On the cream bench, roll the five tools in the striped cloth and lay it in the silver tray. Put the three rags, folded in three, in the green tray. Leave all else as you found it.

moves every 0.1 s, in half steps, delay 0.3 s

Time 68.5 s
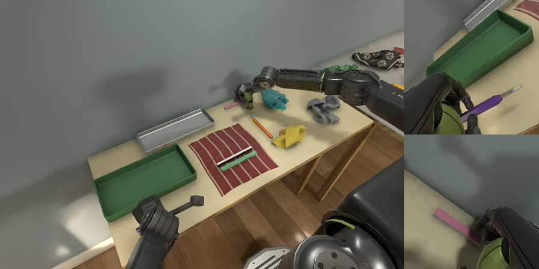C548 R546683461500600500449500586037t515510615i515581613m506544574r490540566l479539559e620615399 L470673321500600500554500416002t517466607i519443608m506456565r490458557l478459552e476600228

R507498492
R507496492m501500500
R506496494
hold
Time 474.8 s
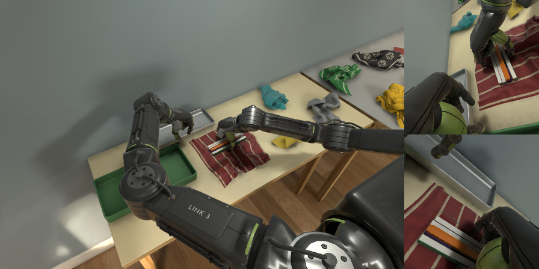C548 R522682404500600500448500586035t515512624i515582625m506543574r490540566l479539559e611649378 L484663396500600500431500428017t515475624i515429626m506456574r490460566l479461560e477608308

Rt500499500i500499500m500500501r500499500l500500501
Rt500504500i500495500m500500499r500500499l501500499
Rt501500500i500499500m500500501r500500501l501500500
Rt500505499i500495499m500500499r500501500
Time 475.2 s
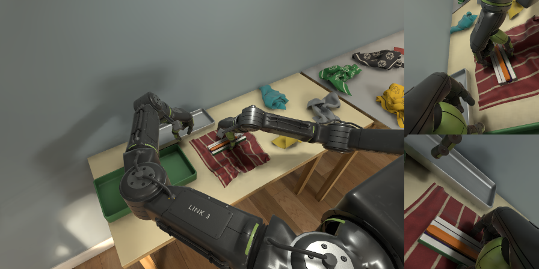C548 R522682404500600500448500586031t515515624i515578625m506543574r490540566l478539559e611649378 L484663396500600500431500428017t515475624i515429626m506456574r490460566l479461560e477608308

Rt500501500i500501500m500500501r500500501
hold
hold
hold
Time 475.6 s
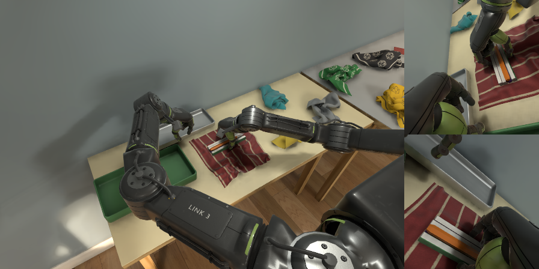C548 R523682404500600500448500586028t515516624i515575625m506543574r490540566l479539559e611649378 L484663396500600500431500428017t515475624i515429626m506456574r490460566l479461560e477608308

hold
hold
R503490499t500498500i500502500 L504498499
R503482499t500501500i500499500 L506498502
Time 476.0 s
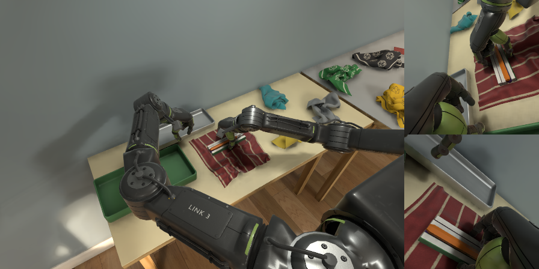C548 R523682404500600500448500586029t515516624i515577625m506543574r490540566l479539559e611649378 L484663396500600500431500428017t515475624i515429626m506456574r490460566l479461560e477608308

R503474499i500499500 L507498504
R504470501500496500500 L507498504500502500500
R505464504500488500500 L507498504
R506462506500482500500t500505500i500495500 L508500507
R506472506499482502500 L510500507500502500500
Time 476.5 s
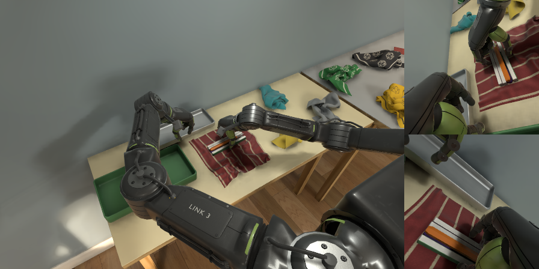C548 R523679404500600500448500586029t515516624i515577625m506543575r490540566l479539559e611648378 L484664397500600500431500428017t515475624i515429626m506456574r490460566l479461560e477608308

R506482506499482502500t500505500i500495500 L510500507
R508492509500482500500t500504500i500495500 L508502507
R506494508500482500500t500504500 L509502505499502502500
R508496509500484500500i500497499m500500499r500500499 L511502506
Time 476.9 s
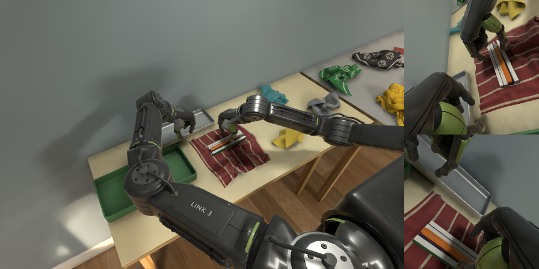C548 R523673405500600500439500579023t515520624i515573626m506543574r490540566l479539559e613645381 L485664399501600500430500429017t515475624i515429626m506456574r490460566l479461560e478609310

R507496511499484502500t500507498i500492498m500500498r500501498l500500499 L508500507
R507496511499482502500t500502500i500497500m500500499r500500499l500500501 L506502506502502501500
R507496511500482500500t500505499i500495499m500500499r500500499l500500499 L509502505
R509496511500484500500t500498501i500504501m500500501r500500501l500500501 L509502505500502500500
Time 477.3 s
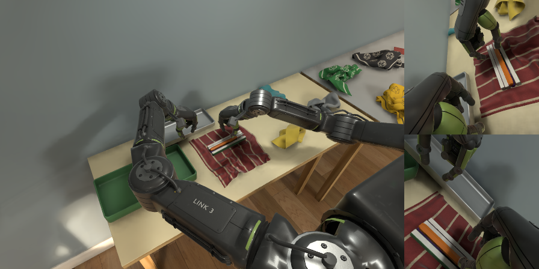C548 R524672407500600500430500571017t515524624i515569626m506543574r490540566l479539559e616644384 L487665400500600500429500430017t515475624i515429626m506456574r490460566l479461560e480609312

R509496511500484500500 L509502505
R508496513500484500500 L507502504
R507496513499484502500m500500501 L507502504
R507496513499482502500t500499500 L507504504500502500500
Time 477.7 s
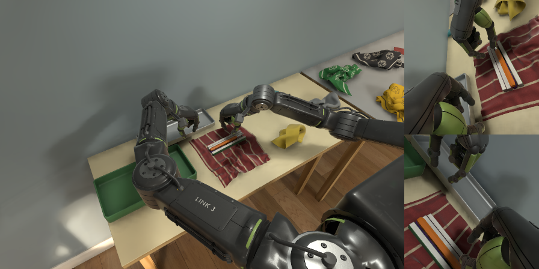C548 R525671410500600500421500562010t515529624i516564624m506543573r490540565l479539559e619643386 L488666402500600500428500430017t515475624i515429626m506456574r490460566l479461560e481610314

R509498511500482500500 L507504504
R508498513500484500500 L507502504
R508496513500484500500e507486511 L507502504500502500500
R507496513500482500500e507484513 L507502504
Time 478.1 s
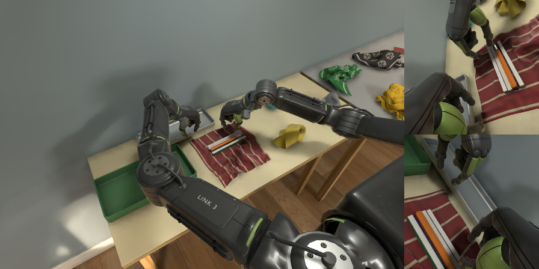C548 R527671413500600500413500550014t515526624i516568625m506543574r490540566l479539560e621642387 L489667403500600500428500431017t515475624i515429626m506456574r490460566l479461560e483610316

R508498513500482500500 L505502504
R507498513499484502500 L506504502502502501500
R505494512499486502500 L506504502
R505496506500490500500
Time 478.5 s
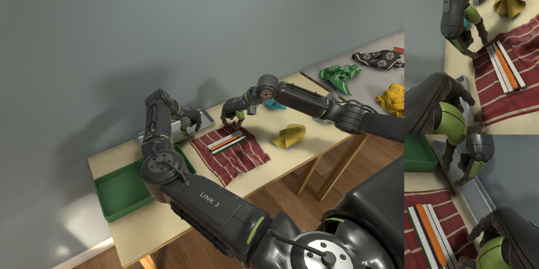C548 R528671416500600500408500540015t515526624i516568625m506543574r490540566l479539560e623639390 L490668405500600500427500432017t515475624i515429626m506456574r490460566l479461560e484611318

hold
hold
hold
hold
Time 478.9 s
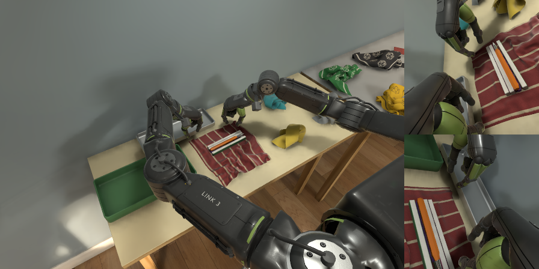C548 R529671419500600500404500528015t515526624i516568625m506543574r490540566l479539560e623637391 L491669406500600500426500433017t515475624i515429626m506456574r490460566l479461560e485612319

hold
R501498498
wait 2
R503498503500492500500 L504500501
R506498508499486502500 L506504502500502500500
R507496513501484503500 L508506502
R507496513502484501500 L507506504
